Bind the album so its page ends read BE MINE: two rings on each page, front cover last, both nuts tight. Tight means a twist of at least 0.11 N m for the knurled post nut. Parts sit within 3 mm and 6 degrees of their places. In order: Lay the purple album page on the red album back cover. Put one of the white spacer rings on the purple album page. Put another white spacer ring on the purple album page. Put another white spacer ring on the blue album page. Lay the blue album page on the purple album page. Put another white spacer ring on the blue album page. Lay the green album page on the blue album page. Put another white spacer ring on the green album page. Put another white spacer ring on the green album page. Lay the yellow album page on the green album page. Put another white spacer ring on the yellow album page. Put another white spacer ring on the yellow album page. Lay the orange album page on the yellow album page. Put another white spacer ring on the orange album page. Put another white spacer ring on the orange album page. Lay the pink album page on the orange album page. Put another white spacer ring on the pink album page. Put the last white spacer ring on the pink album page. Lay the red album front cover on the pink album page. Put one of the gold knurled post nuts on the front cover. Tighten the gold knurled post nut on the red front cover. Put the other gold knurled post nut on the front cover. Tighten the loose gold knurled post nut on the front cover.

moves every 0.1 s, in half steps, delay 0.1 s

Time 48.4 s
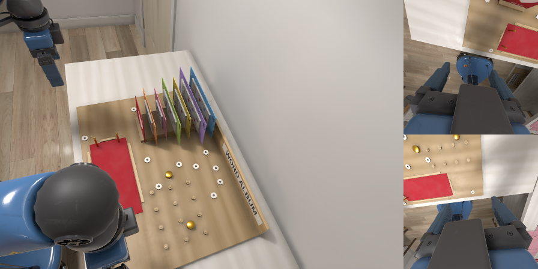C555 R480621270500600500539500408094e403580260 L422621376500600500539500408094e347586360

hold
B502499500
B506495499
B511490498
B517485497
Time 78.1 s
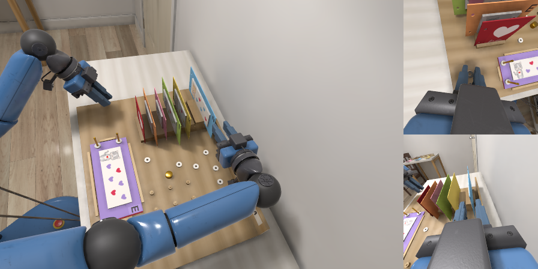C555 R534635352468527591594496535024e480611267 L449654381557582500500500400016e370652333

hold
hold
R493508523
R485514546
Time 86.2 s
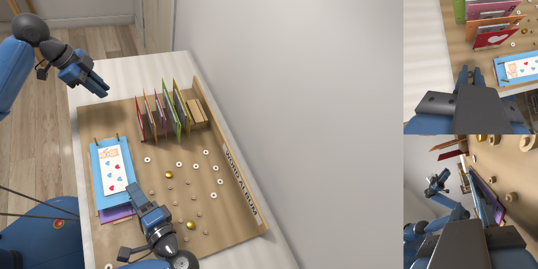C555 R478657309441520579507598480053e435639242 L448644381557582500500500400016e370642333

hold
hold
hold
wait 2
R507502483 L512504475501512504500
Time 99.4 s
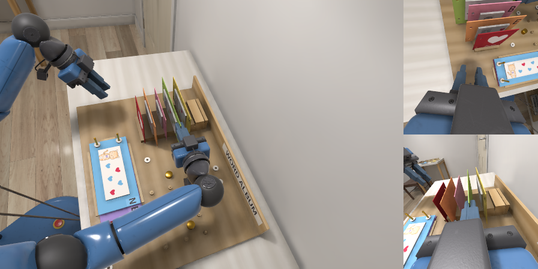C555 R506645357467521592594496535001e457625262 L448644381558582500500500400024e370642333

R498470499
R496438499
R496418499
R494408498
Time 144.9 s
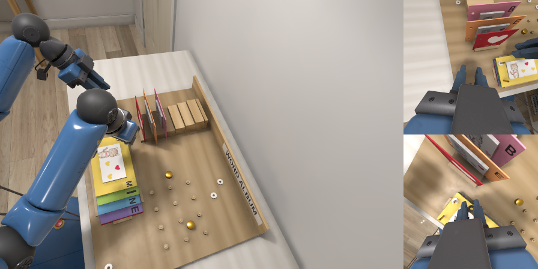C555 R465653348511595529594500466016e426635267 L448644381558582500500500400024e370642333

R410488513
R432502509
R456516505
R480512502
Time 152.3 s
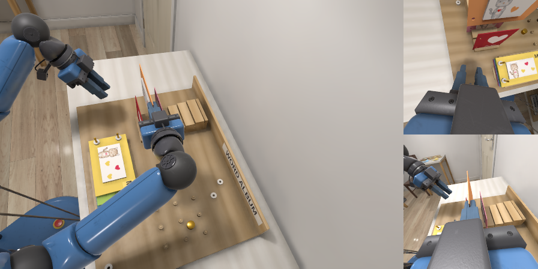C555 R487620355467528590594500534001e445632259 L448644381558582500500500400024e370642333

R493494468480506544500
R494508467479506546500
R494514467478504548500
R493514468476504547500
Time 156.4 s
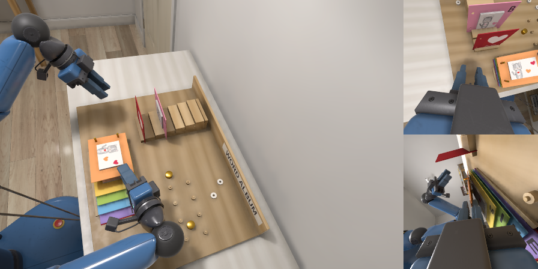C555 R470655324442520579507598481025e431640245 L448644381558582500500500400024e370642333

hold
R500500500
hold
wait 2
R507500483
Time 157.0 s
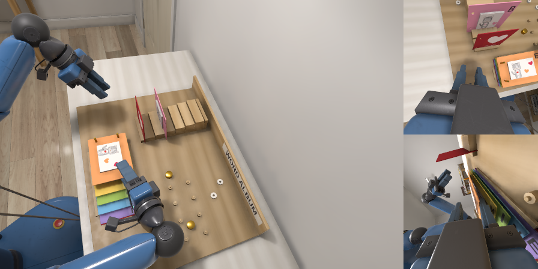C555 R470655324442520579507598481040e431640245 L448644381558582500500500400024e370642333

R513498466
R517486459498500499500
R522472463495498496500
R545482479485498481500
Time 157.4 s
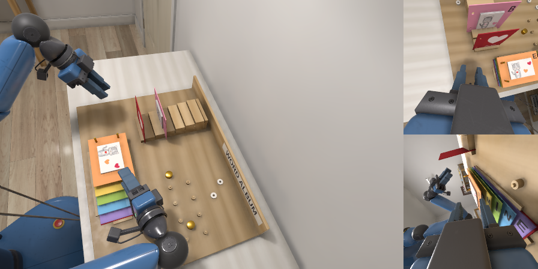C555 R474652316442522579508597479041e432639243 L448644381558582500500500400024e370642333

R568502492474496464484
R580514499467496458500
R584520502467496458500
R584522502467496458500
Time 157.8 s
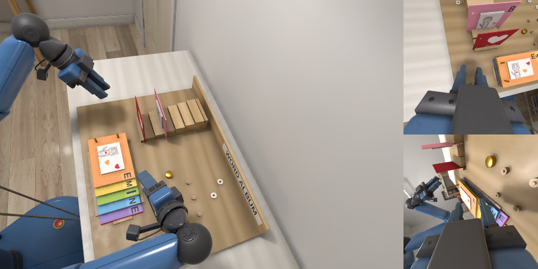C555 R490654315451554568536584459034e445635248 L448644381558582500500500400024e370642333

R584520502465496457500
R584518500466496455500
R586516500466496455500
R586516500465496457500
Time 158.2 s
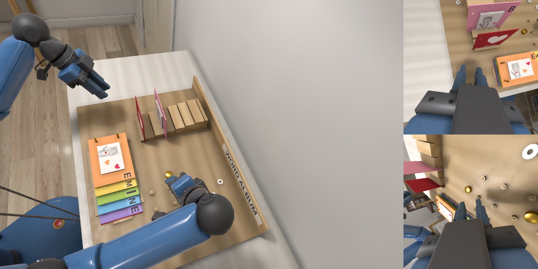C555 R510659315472583549561555443025e455629255 L448644381558582500500500400024e370642333

R586516500468496456500
R589514499468496456500
R585512498467496458500
R572508498472498464500
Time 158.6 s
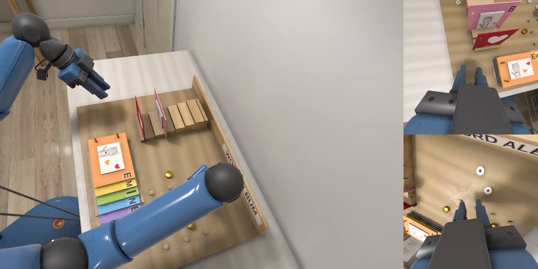C555 R529662315500597526575517436025e460623263 L448644381558582500500500400024e370642333

R555506499480498472500
R529504501488498484500
hold
hold
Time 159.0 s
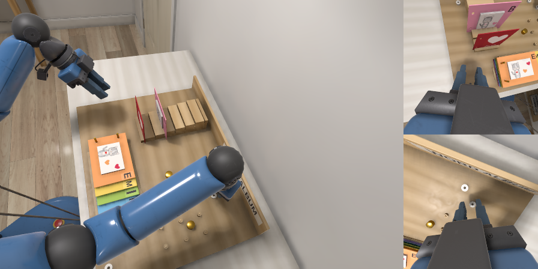C555 R537663315513598516577500436025e462621266 L448644381558582500500500400024e370642333

R498500499
hold
hold
R500512500
R501524498
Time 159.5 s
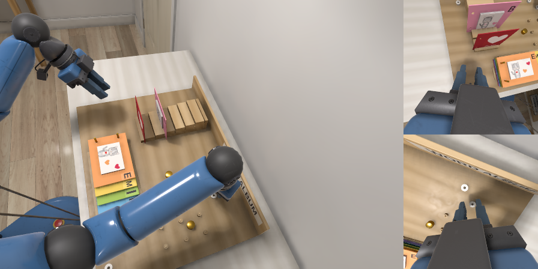C555 R537663315513598516577500436025e461621266 L448644381558582500500500400024e370642333

R499528496
R499524497
R501518498
R500510500
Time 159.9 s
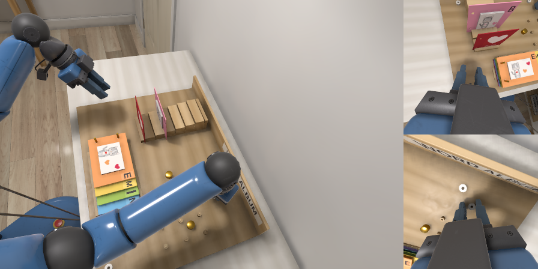C555 R537669314513598516577500436025e461622265 L448644381558582500500500400024e370642333

R500504500
hold
R500500500500500500475
hold
hold
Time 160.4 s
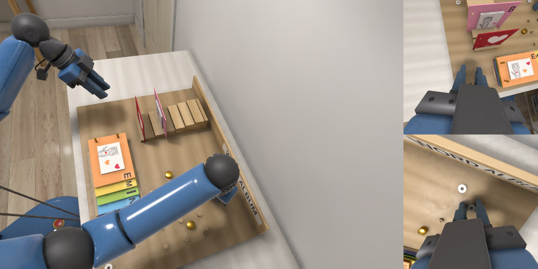C555 R537670314513598516577500436025e461622265 L448644381558582500500500400024e370642333

hold
hold
hold
hold
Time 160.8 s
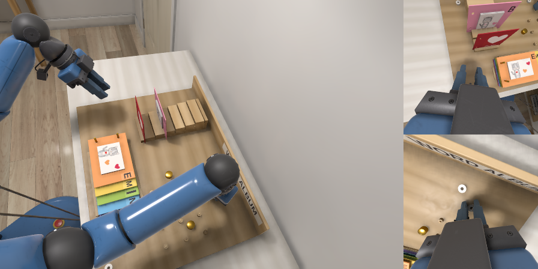C555 R537670314513598516577500436016e461622265 L448644381558582500500500400024e370642333

hold
R490480505
R474460515
R448464530
R424476541
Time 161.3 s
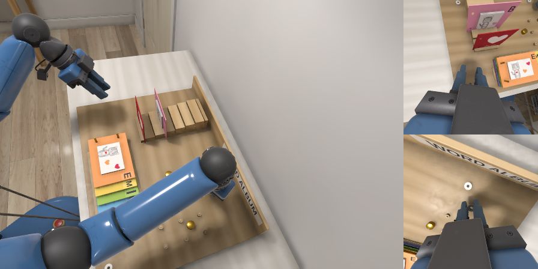C555 R531664318513598516577500436016e457623266 L449644381558582500500500400024e370642333

R411482547
R411484547
R413484548
R413484548
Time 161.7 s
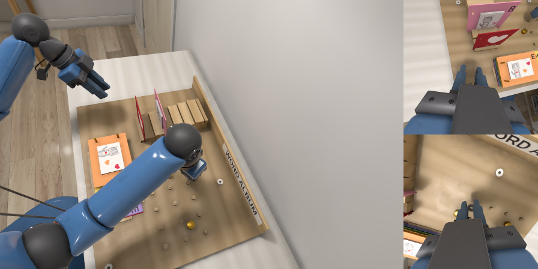C555 R511660329514598516577500436016e447628268 L448644381558582500500500400024e370642333

R413484548
R413484548
R413484548
R413482548
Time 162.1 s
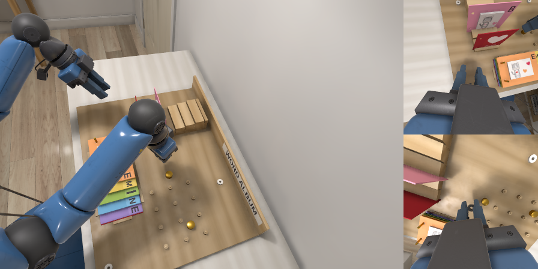C555 R491656339513598516577500436016e439630272 L448644381558582500500500400024e370642333

R413482548
R413484548
R413484548
R418486545
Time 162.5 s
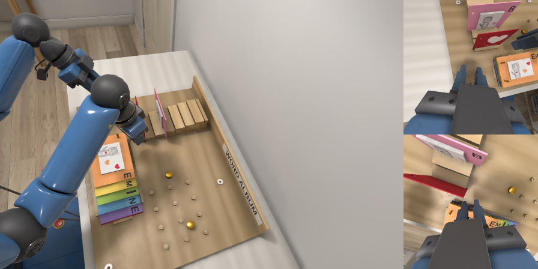C555 R472652350513598516577500436016e432630276 L448644381558582500500500400024e370642333

R436500534
R457514522
R480512510
hold
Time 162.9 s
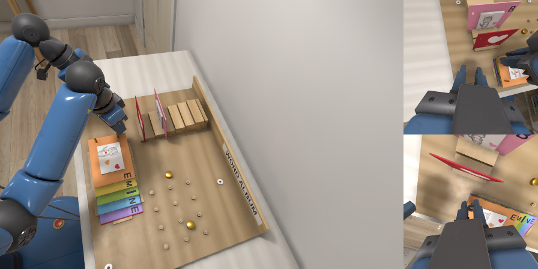C555 R461654355513598516577500436016e428630279 L448644381558582500500500400024e370642333

hold
hold
hold
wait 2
R499506496
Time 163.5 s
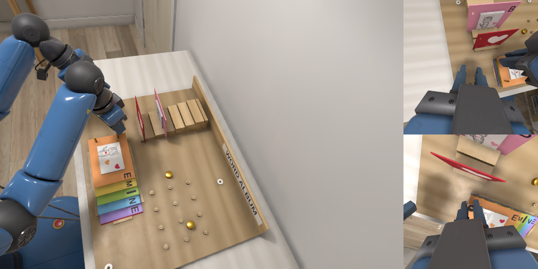C555 R462654355513598516577500436016e428630278 L448644381558582500500500400024e370642333

R498510493
R499510496
R500510500
R500514500
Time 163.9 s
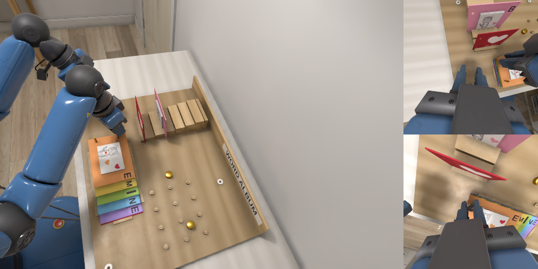C555 R462656355513598516577500436016e427631277 L448644381558582500500500400024e370642333

R500518500
R499526497
R500524500
R500514500
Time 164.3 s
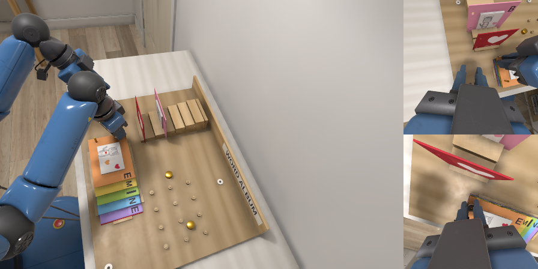C555 R461661355513598516577500436016e427631276 L448644381558582500500500400024e370642333

hold
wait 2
R500500500500500500510
R500500500500500500508
hold
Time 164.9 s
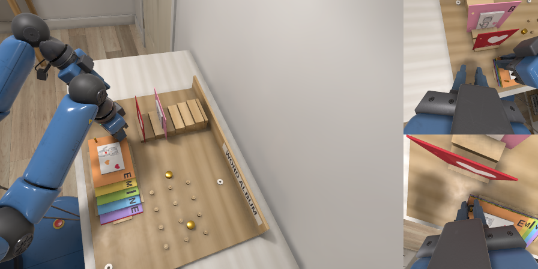C555 R461661355513598516577500436016e427632275 L448644381558582500500500400024e370642333

hold
R500494500
R500470500
R505446497
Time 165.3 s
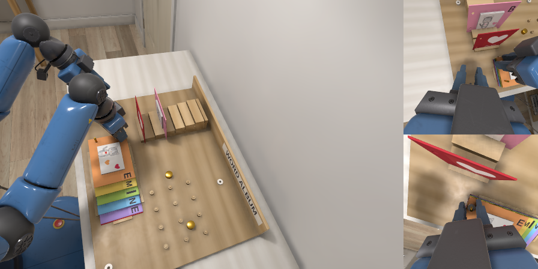C555 R461659354513598516577500436024e427631276 L448644381558582500500500400024e370642333

R535456478503496499500
R565482456503492499500
R579500444503490499500
R586510442503488499500
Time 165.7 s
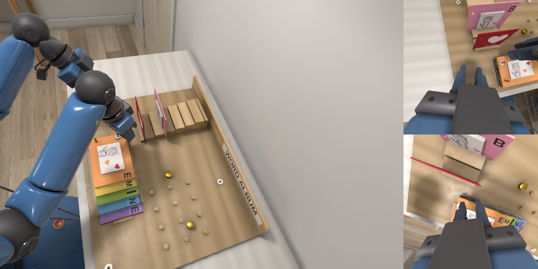C555 R473653346513597518580501440024e431632273 L448644381558582500500500400024e370642333

R587514444503488497500
R587514446503488497500
R589512451503488499500
R593512459503488499500
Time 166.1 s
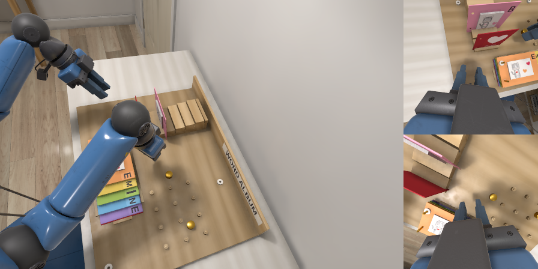C555 R493656334512597522586501448024e438632267 L448644381558582500500500400024e370642333

R598514469503488497500
R600514476503488497500
R602512485503488497500
R602510491503488497500
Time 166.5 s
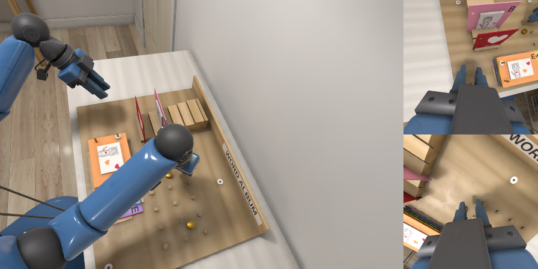C555 R516659329511596526590501457024e450628266 L448644381558582500500500400024e370642333

R603510493503490497500
R599512492503490497500
R584510494503490497500
R564506496
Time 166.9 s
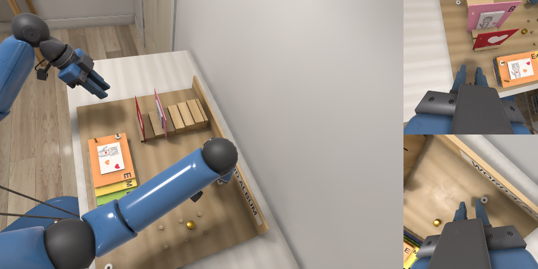C555 R537662327510595529594501465024e464618268 L448644381558582500500500400024e370642333

R534502498501496498500
hold
hold
hold
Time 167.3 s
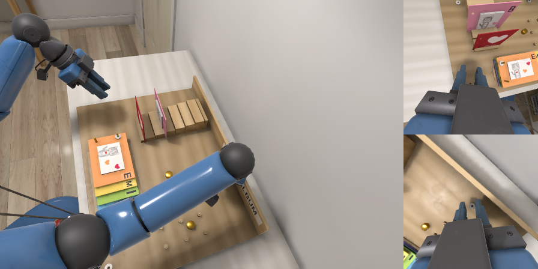C555 R542662327510595529594500467024e467615269 L448644381558582500500500400024e370642333

hold
hold
R500512500
R500522500
R498526499
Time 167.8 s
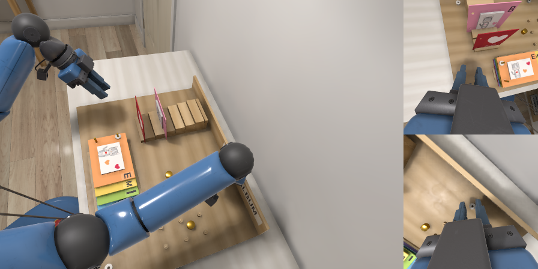C555 R542664327510595529594500466024e467615269 L448644381558582500500500400024e370642333

R500524500
R500518500
R500508500
R500504500
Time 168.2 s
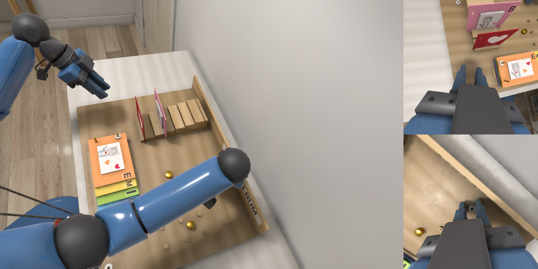C555 R542669327510595529594500466024e467615269 L448644381558582500500500400024e370642333

hold
hold
R500500500500500500476
hold
hold
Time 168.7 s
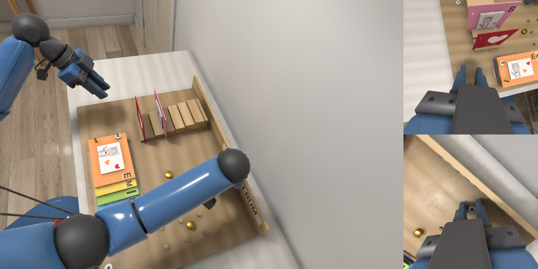C555 R542669327510595529594500466024e467615269 L448644381558582500500500400024e370642333

hold
hold
hold
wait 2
R487478502
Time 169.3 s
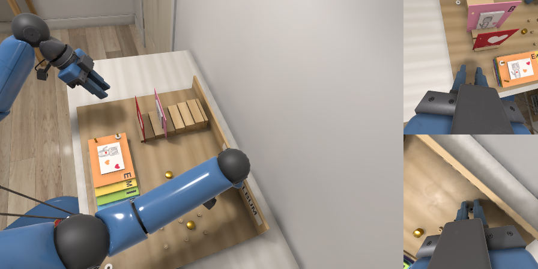C555 R542669327510595529594500466016e467615269 L448644381558582500500500400024e370642333

R468460507
R441466514
R414478520
R402484525
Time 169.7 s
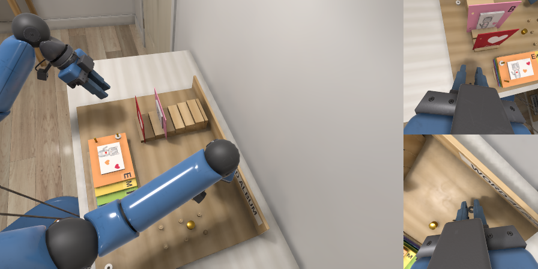C555 R529662330511595529594500466016e458622268 L448644381558582500500500400024e370642333

R402486525
R402486525
R400486524
R400486524
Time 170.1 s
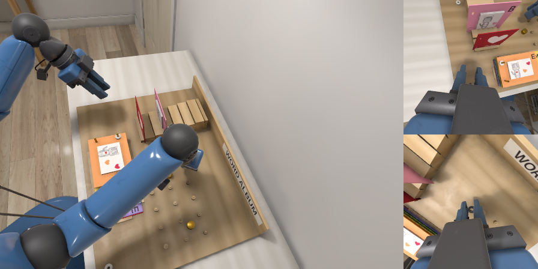C555 R507659335511595529594500466016e445630267 L448644381558582500500500400024e370642333

R402486525
R402486525
R402486525
R402486525
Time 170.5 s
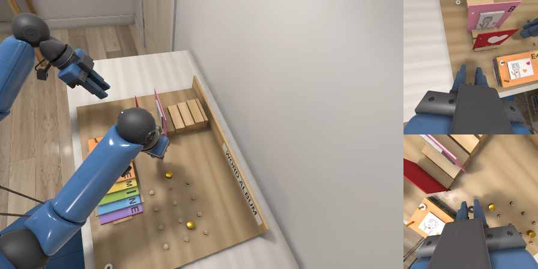C555 R485656341511595529594500466016e434634266 L448644381558582500500500400024e370642333

R402486523
R402486523
R402486525
R402484525
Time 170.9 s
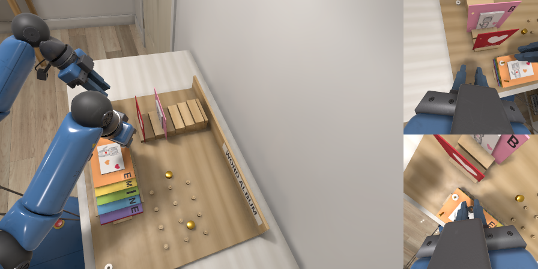C555 R466653345511595529594500466016e428635266 L448644381558582500500500400024e370642333

R407488522
R429502517
R454514512
R477512505
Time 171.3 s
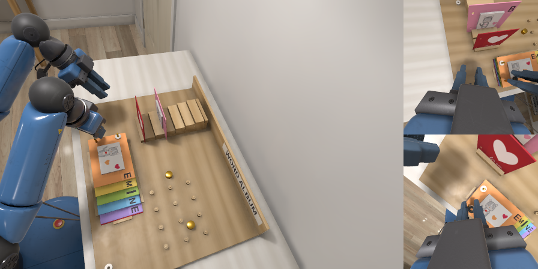C555 R446653350511595529594500466016e420636266 L448644381558582500500500400024e370642333

hold
hold
hold
hold
R500500500
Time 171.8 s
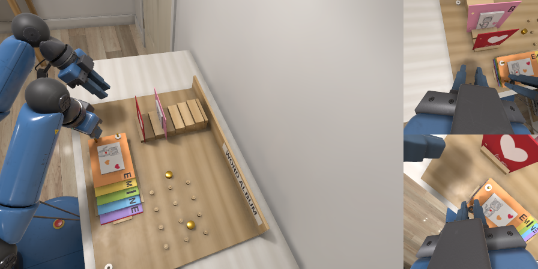C555 R446653350510595529594500466016e420637266 L448644381558582500500500400024e370642333

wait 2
R502504501
R504510501
R502512501
R500510500
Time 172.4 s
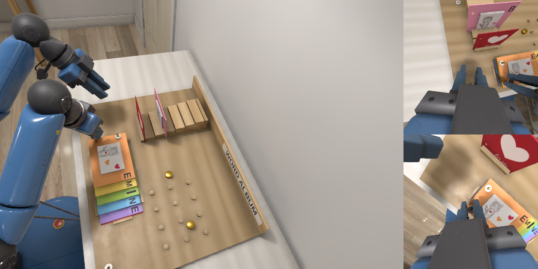C555 R446655350510595529594500466016e420637266 L448644381558582500500500400024e370642333

R500512500
R500516500
R500522500
R500524500
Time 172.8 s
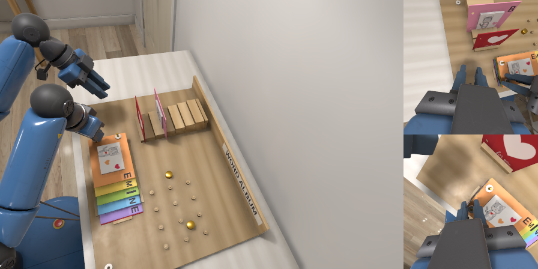C555 R446658350510595529594500466016e420637265 L448644381558582500500500400024e370642333

R501514498
hold
R500500500
hold
R500500500500500500510
R500498500500500500507
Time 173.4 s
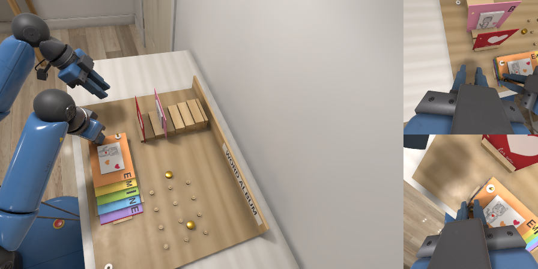C555 R446661350510595529594500466016e419638263 L448644381558582500500500400024e370642333

hold
hold
R498496499
R500474500
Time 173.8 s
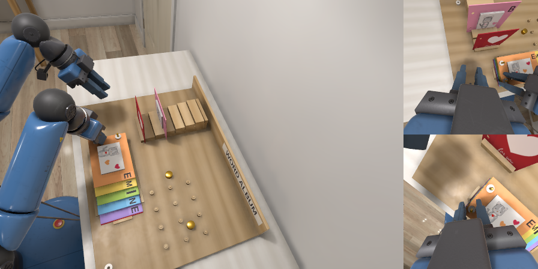C555 R446661350510595529594500466023e419638263 L448644381558582500500500400024e370642333

R504450501502500501500
R525440502513492500500
R549442503526482498500
R566450504534476498500
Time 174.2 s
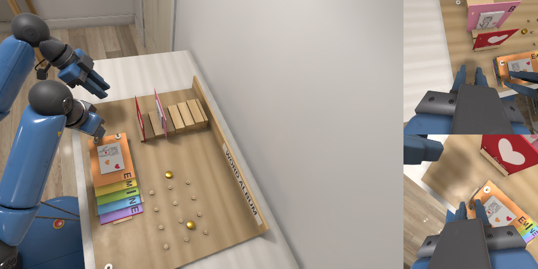C555 R449652351510594534595501469023e421637265 L448644381558582500500500400024e370642333

R572458504540474500500
R574466505542474499500
R573474503540474498500
R573484503540474498500
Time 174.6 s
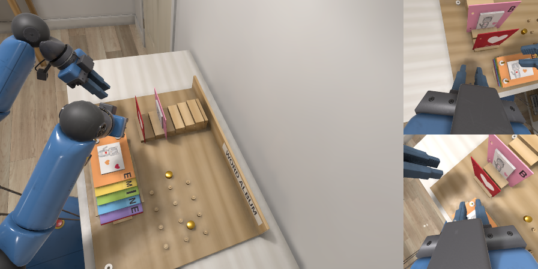C555 R466641352500577563599507492023e428638258 L448644381558582500500500400024e370642333

R573490503540474498500
R573498501540474498500
R573506501541472496500
R571512500541474496500
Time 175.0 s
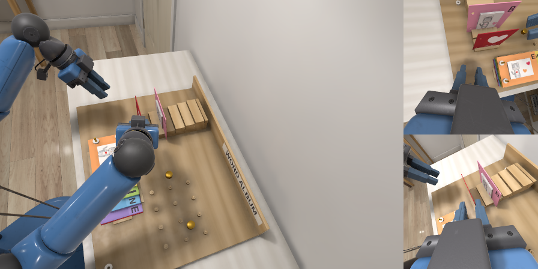C555 R483640352485555582599505515023e436636256 L448644381558582500500500400024e370642333

R570516497540476498500
R558514498534478498500
R543510497524484497500
R521506499513492500500
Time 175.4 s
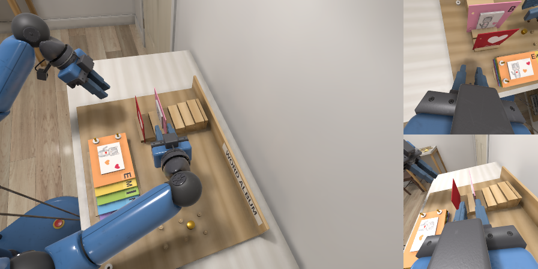C555 R497643352470530590594497533023e448632257 L448644381558582500500500400024e370642333

hold
hold
hold
hold
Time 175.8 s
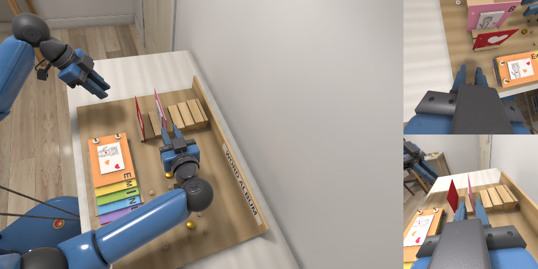C555 R499644351468527591594496535023e449631258 L448644381558582500500500400024e370642333

hold
R493508523
R483514545
R482512549
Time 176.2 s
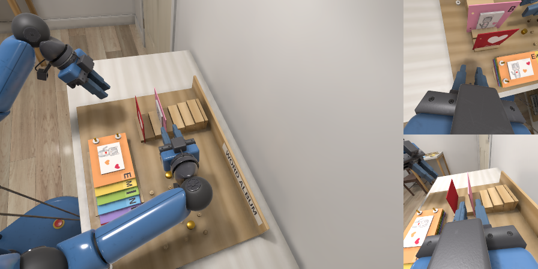C555 R498645355468527591594496535023e449630260 L448644381558582500500500400024e370642333

R486510537
R493506521
hold
hold
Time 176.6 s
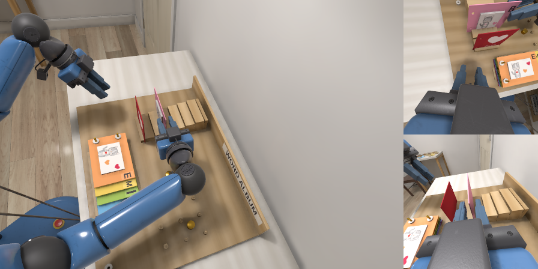C555 R495647362468527591594496535023e449630262 L448644381558582500500500400024e370642333

R499500497501500498477
hold
hold
R500498500
